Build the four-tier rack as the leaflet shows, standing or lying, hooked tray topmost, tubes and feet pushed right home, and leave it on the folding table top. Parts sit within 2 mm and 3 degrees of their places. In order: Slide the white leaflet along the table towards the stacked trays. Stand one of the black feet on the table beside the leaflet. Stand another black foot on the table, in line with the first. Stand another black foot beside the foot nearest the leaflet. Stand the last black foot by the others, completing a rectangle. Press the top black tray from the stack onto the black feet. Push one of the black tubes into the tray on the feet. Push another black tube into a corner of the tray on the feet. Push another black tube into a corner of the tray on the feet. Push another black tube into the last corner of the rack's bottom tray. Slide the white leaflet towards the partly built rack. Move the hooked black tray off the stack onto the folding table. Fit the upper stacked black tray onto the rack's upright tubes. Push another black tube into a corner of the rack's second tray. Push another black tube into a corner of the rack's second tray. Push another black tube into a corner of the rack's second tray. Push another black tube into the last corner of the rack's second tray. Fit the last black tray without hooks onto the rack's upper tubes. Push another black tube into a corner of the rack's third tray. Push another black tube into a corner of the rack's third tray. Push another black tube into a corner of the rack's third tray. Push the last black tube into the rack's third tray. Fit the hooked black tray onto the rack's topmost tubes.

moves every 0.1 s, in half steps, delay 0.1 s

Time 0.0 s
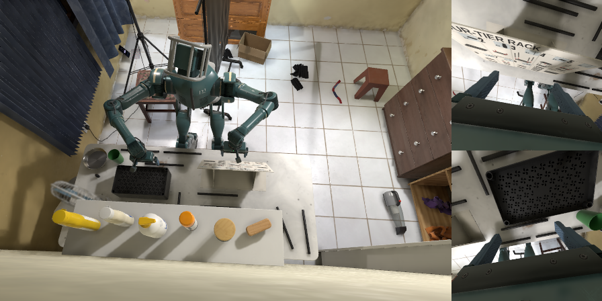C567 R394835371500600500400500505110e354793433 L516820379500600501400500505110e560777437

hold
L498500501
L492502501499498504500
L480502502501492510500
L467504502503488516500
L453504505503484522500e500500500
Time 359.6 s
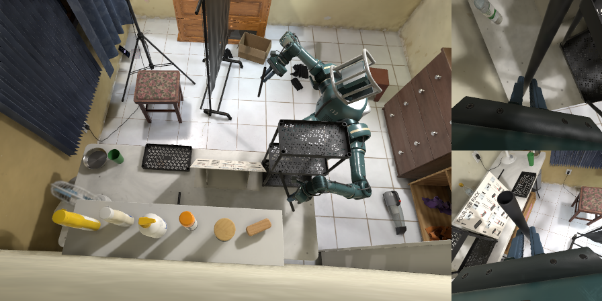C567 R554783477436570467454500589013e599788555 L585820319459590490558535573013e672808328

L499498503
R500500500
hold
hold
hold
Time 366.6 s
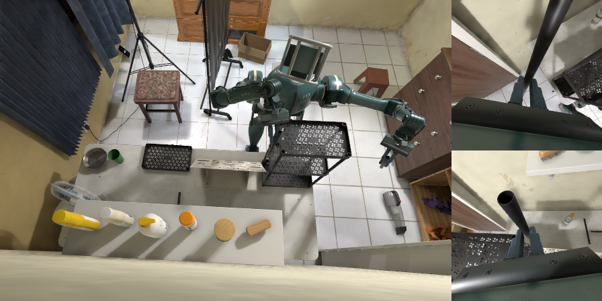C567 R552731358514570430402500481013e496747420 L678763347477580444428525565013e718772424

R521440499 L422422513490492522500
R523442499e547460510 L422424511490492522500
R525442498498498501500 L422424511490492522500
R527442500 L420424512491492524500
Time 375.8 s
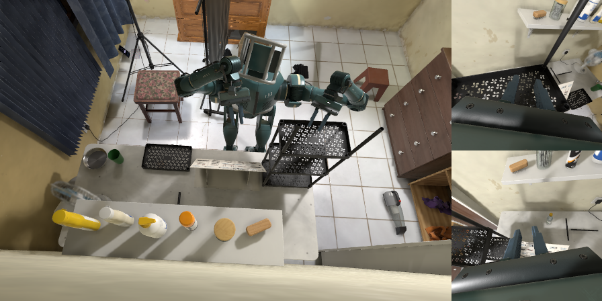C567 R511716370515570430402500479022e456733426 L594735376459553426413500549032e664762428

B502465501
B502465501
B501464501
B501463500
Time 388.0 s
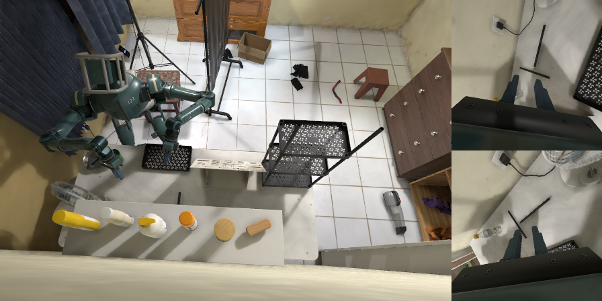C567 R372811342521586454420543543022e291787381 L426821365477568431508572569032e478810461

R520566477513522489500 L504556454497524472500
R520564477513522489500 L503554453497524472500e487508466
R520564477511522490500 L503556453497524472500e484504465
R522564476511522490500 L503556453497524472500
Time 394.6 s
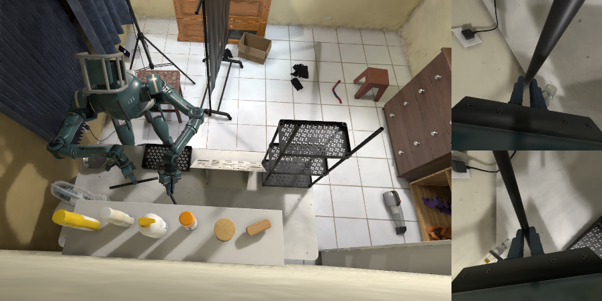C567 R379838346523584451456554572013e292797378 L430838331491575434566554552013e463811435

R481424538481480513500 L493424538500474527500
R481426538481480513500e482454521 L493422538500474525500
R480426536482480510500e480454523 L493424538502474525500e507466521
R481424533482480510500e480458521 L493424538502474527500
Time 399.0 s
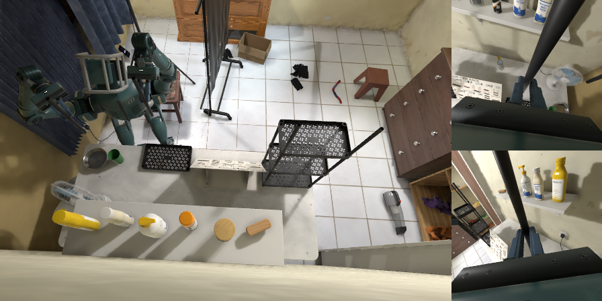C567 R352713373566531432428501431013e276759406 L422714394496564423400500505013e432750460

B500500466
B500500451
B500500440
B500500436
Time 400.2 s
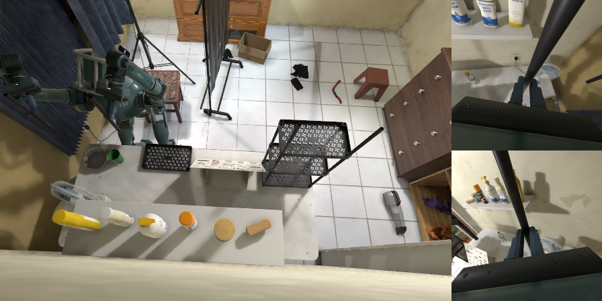C567 R317713377540531414409501458013e256759432 L390714374472564429407500537013e420750433

B499505500
B499507500
B499508500
B499510500
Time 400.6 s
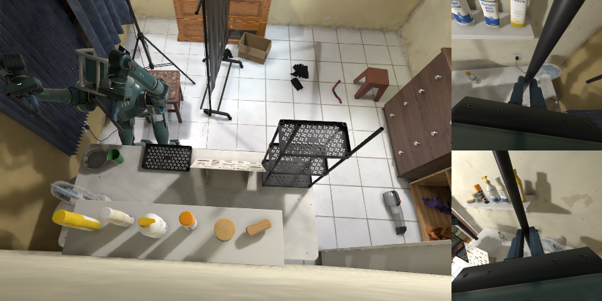C567 R319713377540531414409501458013e258759433 L393714374471564429407500537013e423750433

B499511500
B498512499
B498513499
B498515500
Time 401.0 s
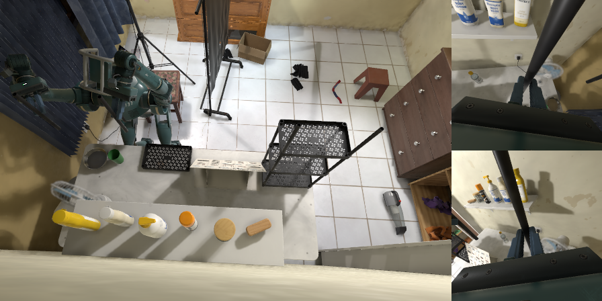C567 R324713377540531414409501458013e263759433 L398715374471564429407500538013e427750434

B498517500
B498518500
B498519500
B498520500
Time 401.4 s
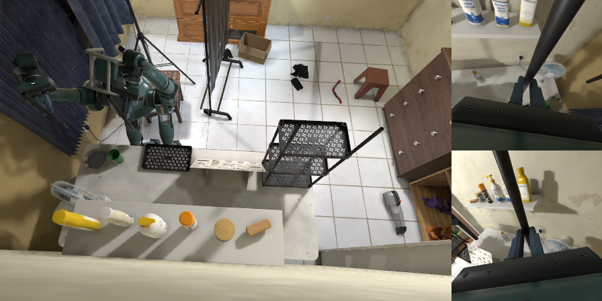C567 R332713378540531414409501458013e270759434 L405714375471564429407500538013e435750434

B497522500
B497523500
B497524500
B497525500
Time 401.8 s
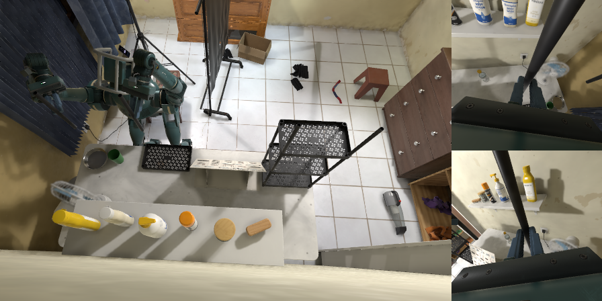C567 R342713379540531414409501458013e280759434 L415714376471564429407500538013e444750435

B497526500
B497528499
B497529499
B496530500
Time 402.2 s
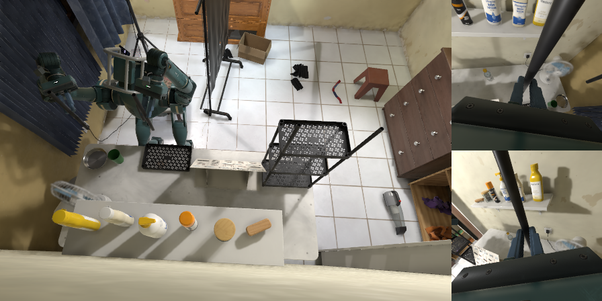C567 R353713380540531414409501458013e291759435 L427714377471564429407500538013e456750436

B496530500
B496531500
B496532500
B496534500
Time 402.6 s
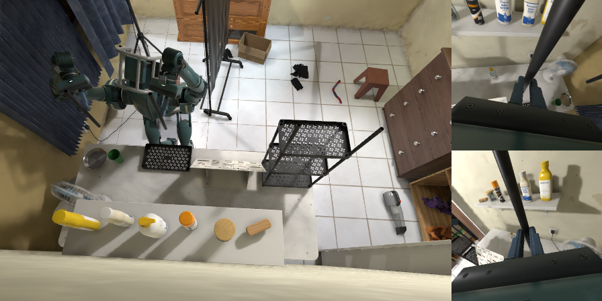C567 R367713381540531414409501458013e305759437 L440714378471564429407500538013e469750437

B496534499
B496535499
B496536500
B496536500
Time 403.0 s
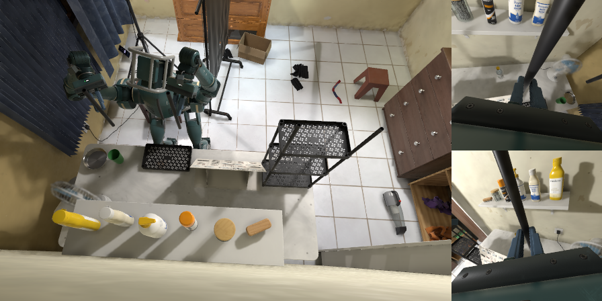C567 R382713382540531414409501458013e320759438 L456714379471564429407500538013e484750438

B495537500
B495537500
B496538500
B496539499
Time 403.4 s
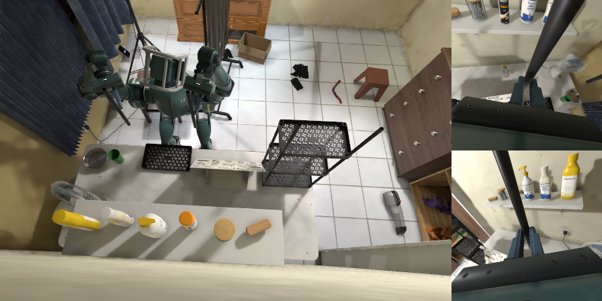C567 R399713383540531414409501458013e336759439 L472714380471564429407500538013e501750439

B495539499
B495539500
B495540500
B495540500
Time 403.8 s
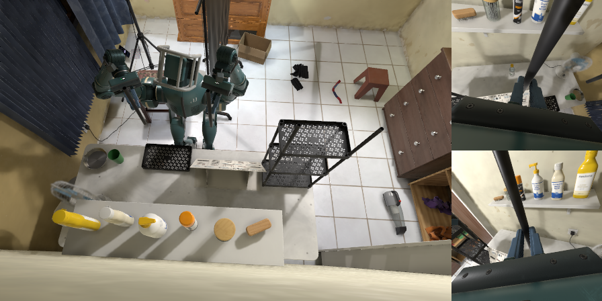C567 R416713385540531414409501458013e353759441 L489714382471564429407500538013e518750440

B495540500
L498500501 B495541500
B495541499
B495541499
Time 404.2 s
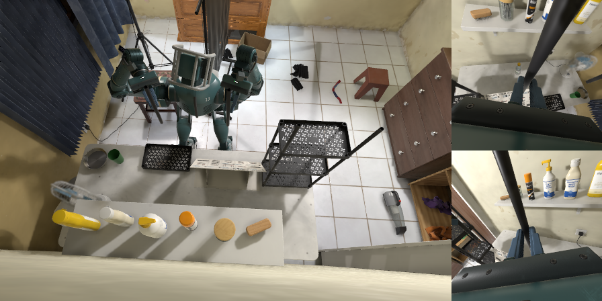C567 R434713386540531414409501458013e371759442 L507715383471564429407500538013e536750442

B495540500
B495540500
B496540500
B496540500
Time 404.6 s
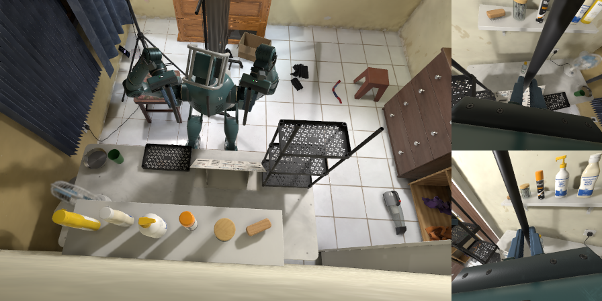C567 R452713388540531414409501458013e389759443 L525715384471564429408500538013e554750443

B495541499
B495540499
B495540500
B495539500
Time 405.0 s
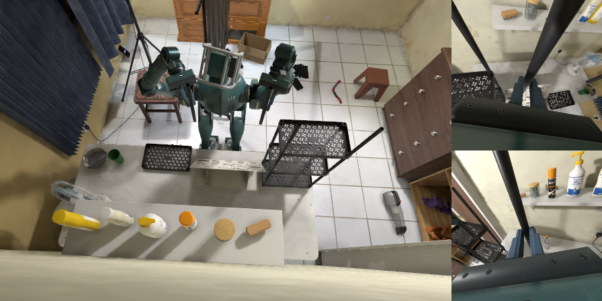C567 R470713389540531413409501459013e407759445 L543715385471564429408500538013e572750444

B495539500
B495539500
B496538499
B496537499
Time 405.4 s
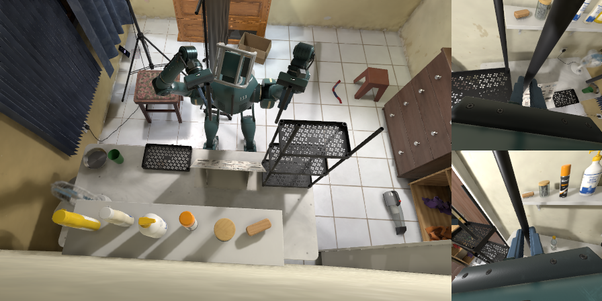C567 R487713390540531413409501459013e425759446 L561715387471564429408500538013e589750446

B496536500
B495536500
B495536500
B496535500
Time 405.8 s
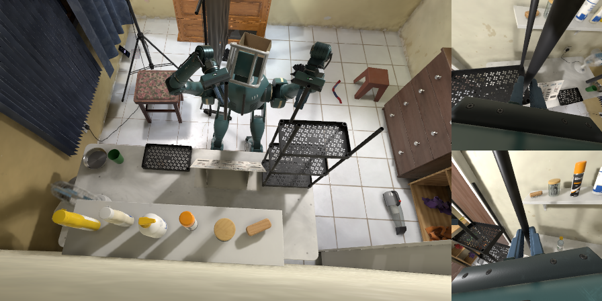C567 R503713391539531413409501459013e441759447 L577715388471564429408500538013e606750446

B496534500
B496533499
B496532499
B496531500
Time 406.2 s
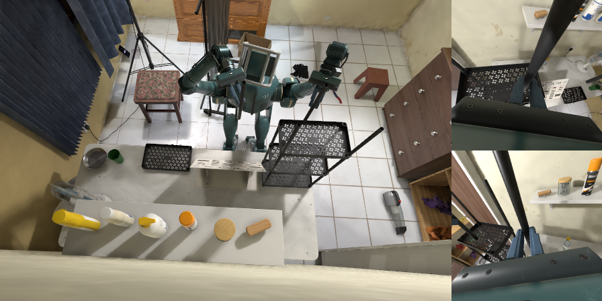C567 R518713392539531413409501459013e456759449 L592715389471564429408500539013e621750448

B496530500
B497529500
B497529500
B497527500
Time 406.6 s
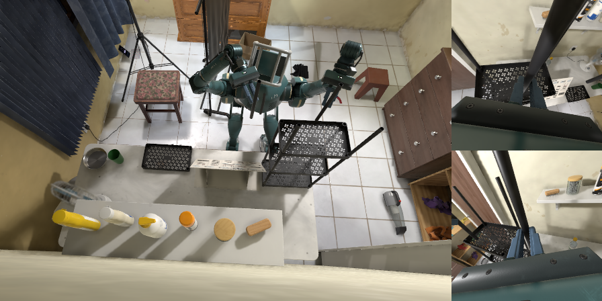C567 R531713393539531413409501459013e470759450 L605714390471564429408500539013e634750448

B497526500
B497525500
B497524499
B497522499
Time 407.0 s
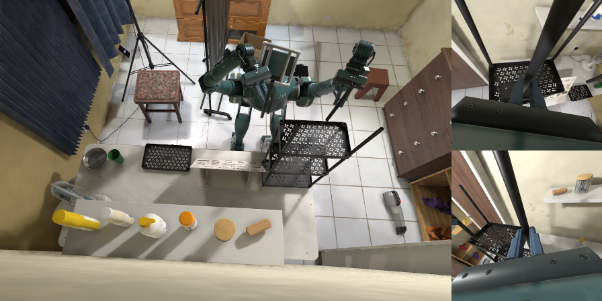C567 R543713394539531413409501459013e482759450 L616715390471564429408500539013e646750449

B497521500
B498520500
B498519500
B498518500
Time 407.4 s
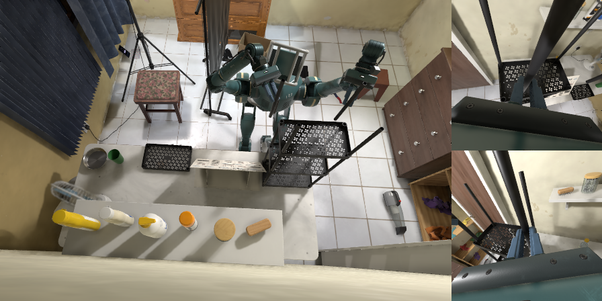C567 R552713395539531413409501459013e491759451 L625715391470564429408500539013e656750450

B498516500
B498515500
B498514500
B499512500
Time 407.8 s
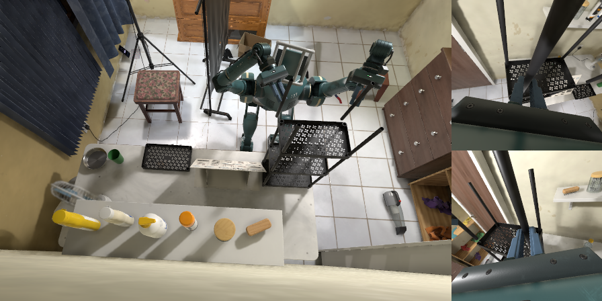C567 R559713395539531413409501459013e498759452 L632715391471564429408500539013e663750450

B499510500
B499509500
B499508500
B499506500
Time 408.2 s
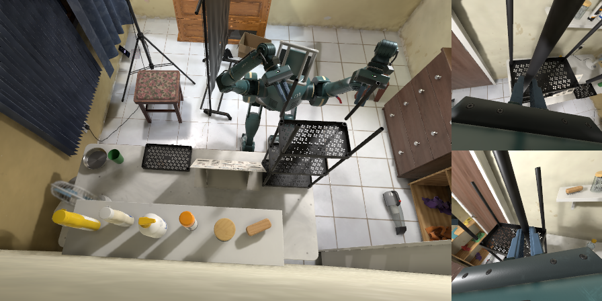C567 R564713395539531413409501459013e503759452 L637715392470564429408500539013e668750450

B499505500
B500503500
B500502500
hold
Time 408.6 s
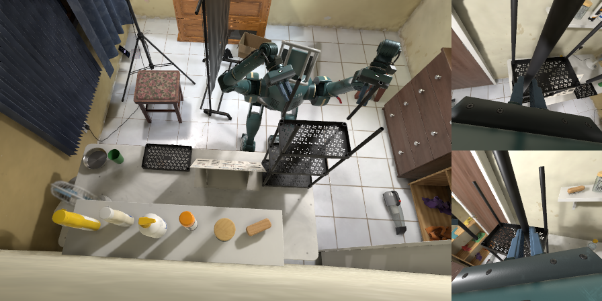C567 R566713396539531413409501459013e505759452 L639715392470564429408500539013e670750451

hold
R503498497 L501498497
R504502492 L504502494
R504518494 L504518494
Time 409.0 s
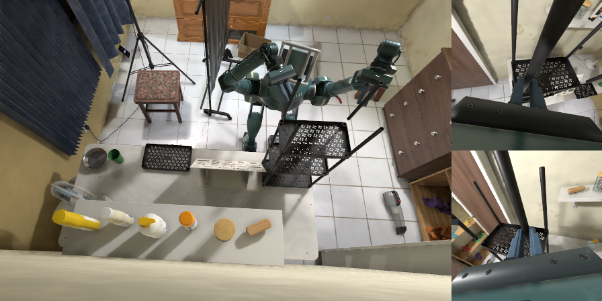C567 R566713395539531413409501459013e506759452 L639714391470564429408500539013e670750451

R503534497 L503532497
R501532497 L502530499
R498520501 L500520500
R499510503 L499510503500500500500
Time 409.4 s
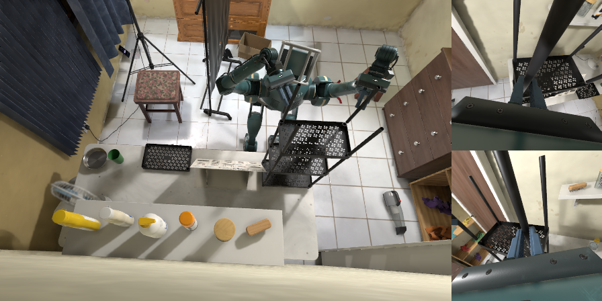C567 R567719394539531413409501459013e503762450 L640720391471564429408500539013e678754448

L498506501
hold
hold
R500500500
hold
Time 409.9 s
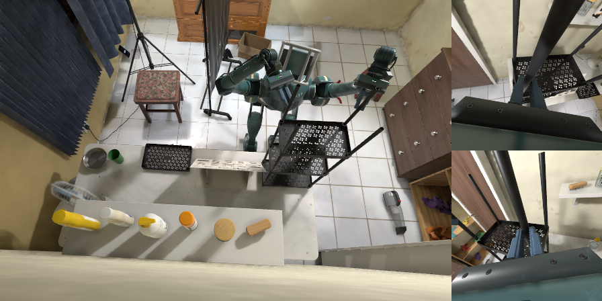C567 R567719394539531413409501459013e502763450 L640721391471564429408500538013e679755447

hold
R500502500 L501502502
R499506498 L501506504
R497508499 L503510501
R498508501 L500512500
R500508500 L500510500
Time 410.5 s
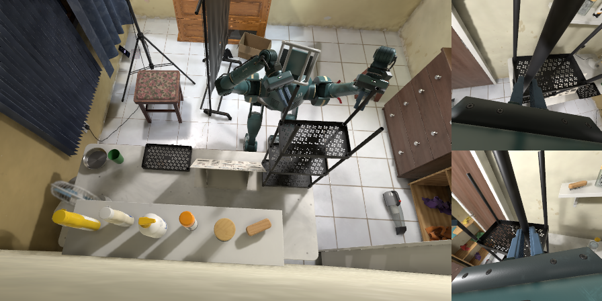C567 R566720394539531413409501459013e501763450 L640722391471564429408501538013e681756446

R500508500 L500510500
R500510500 L500510500
R500510500 L500510500
R500510500 L500510500
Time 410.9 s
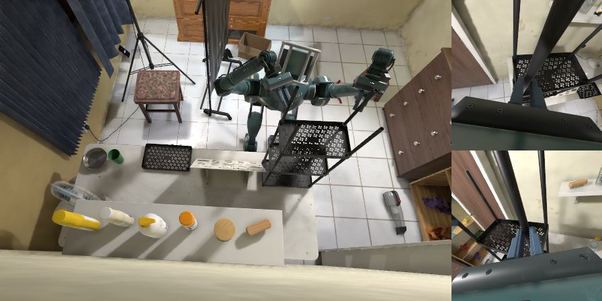C567 R566722394539531413409501459013e500764450 L640725391471564429408500538013e683758445

R500510500 L500510500
R500510500 L500510500
R500508500 L500510500
R500508500 L500510500
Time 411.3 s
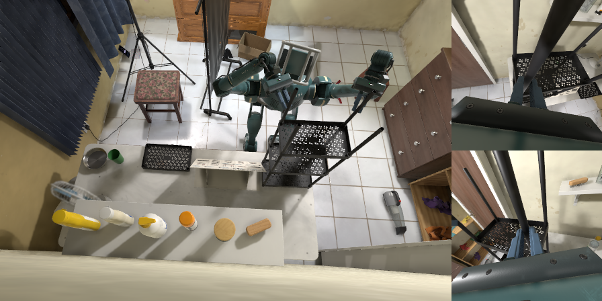C567 R566725394539531413409501459013e498766449 L640727391471564429408500538013e685759445

R500506500
R500504500 L500504500
hold
hold
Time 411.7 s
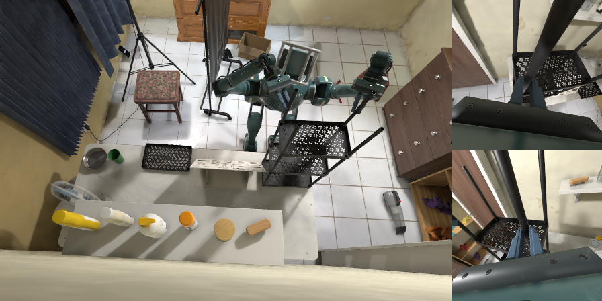C567 R566726394539531413409501459013e498766449 L640728391471564429408500538013e686760444

hold
R499502498500500500525 L500500500500500500524
hold
hold
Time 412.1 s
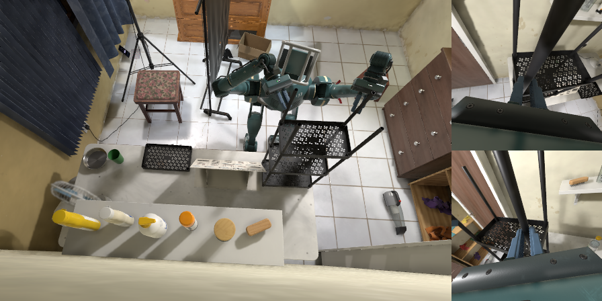C567 R566726394539530413409500459016e498767449 L640729391471564429408500538018e687760444

L500500500
hold
hold
hold
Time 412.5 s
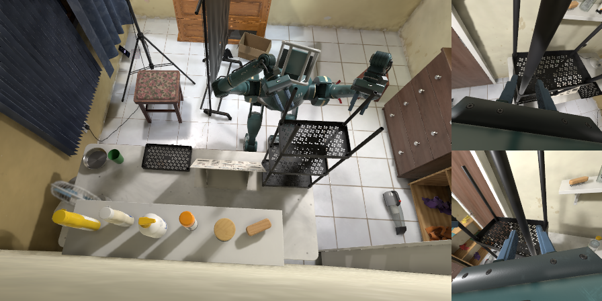C567 R566726394539530413409501459038e498767449 L640729391471564429408501538037e687760444

hold
hold
hold
hold
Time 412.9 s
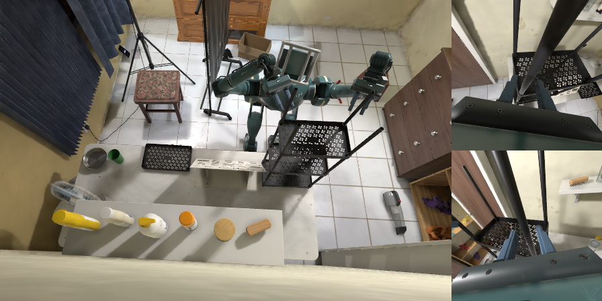C567 R566726394539530413409501459038e498767449 L640729391471564429408500538037e687760444

hold
hold
hold
hold
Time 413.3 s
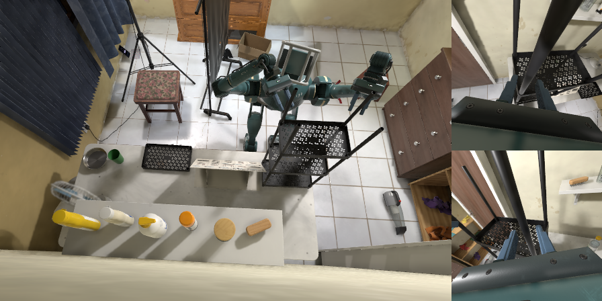C567 R566726394539530413409501459038e498767449 L640729391471564429408500538037e687760444

hold
hold
hold
R483494539 L517494539
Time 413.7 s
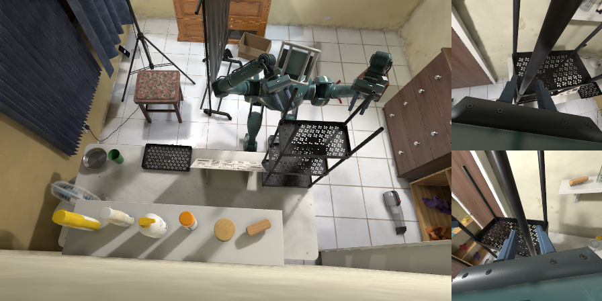C567 R566726394539530413409501459038e498767449 L640729391471564429408500538037e687760444

R465492574503500501500e472496537 L531492576e532498534
R462508578507506502500e473496538 L527506582e543506536
R469534554514512504482e480498528 L514530561500500500483e548516531
R478566528522518503500 L501562535e552530519
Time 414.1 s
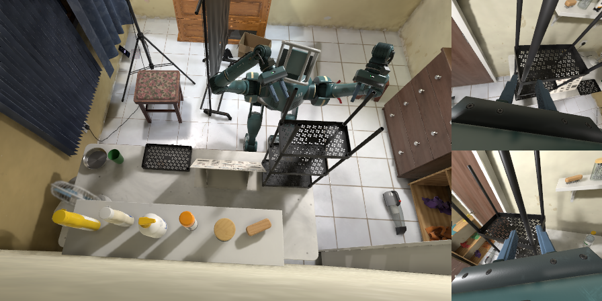C567 R561726407538532413408501461038e493766455 L644728404470563428408501539037e693761449

R480588521525520505500 L490582528e552542506
R484598516525520506500 L485588524e546544500
R484600509525520506500 L481588519e540542500
R487602504525520505500 L481592513e535540499
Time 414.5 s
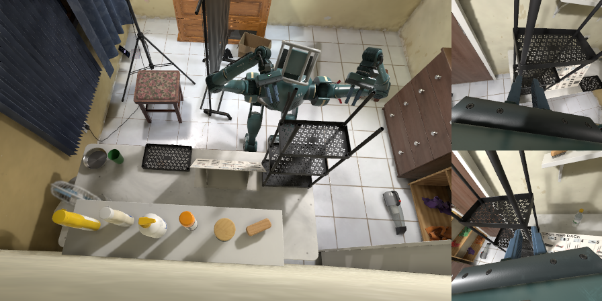C567 R556744412524548416403504474020e489768458 L643745411471563428408501538020e704769452

R489600504525520505500 L480592511e532538500
R490600503525520506500 L478590511e528536501
R490598503525520506500e494504506 L480588509e523532501
R492588501525520505500e494502508 L481582506e520528502
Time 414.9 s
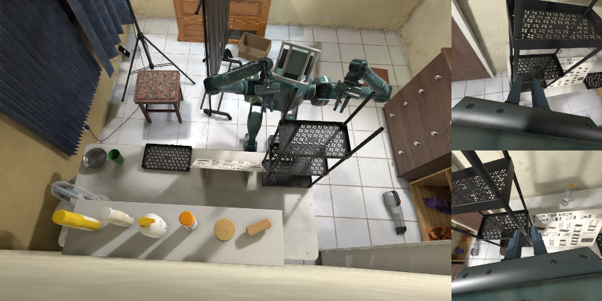C567 R554766413510564423401503490020e486772457 L638765414471564429408500538020e712778452

R494574502520518504500e501502497 L481574506
R496554501516512503500e503500495 L485558505
R496530501511508503500e503496501 L490540503
R499512503 L494520502
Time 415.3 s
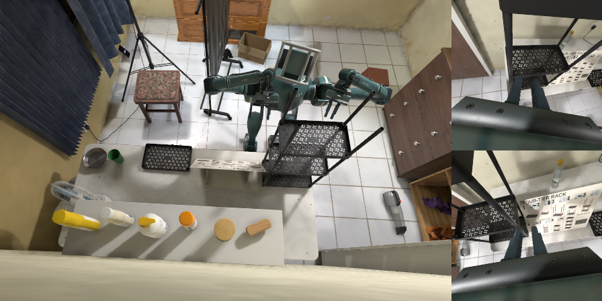C567 R553783413499575434400501503020e486772457 L634781415471564429408500538020e715783452

R501502502503502501500 L500506500
R500500500
hold
hold
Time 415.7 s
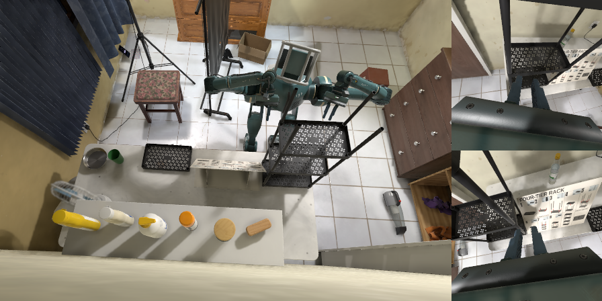C567 R552785413496577436400500506020e486771457 L634784415470564429408500539020e716784452

R500494500e498494501 L500494500e499494498
R500484500e498486501 L500486500e499484498
R500476500e498476501 L500476500e500474500
R500466500e498466501 L500466500e500464500
